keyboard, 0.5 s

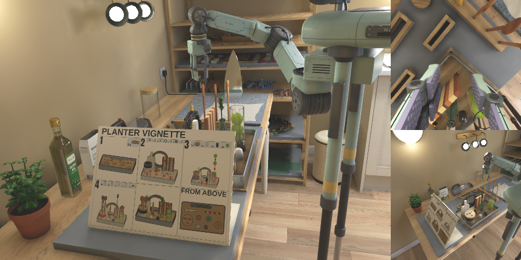R 2 300 1408, -2 100 8, 90 -2 43, 40. Base. Camera 625, -3 37 93, 100 7 0

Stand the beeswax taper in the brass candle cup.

> a36 f19 w95 k2 e20
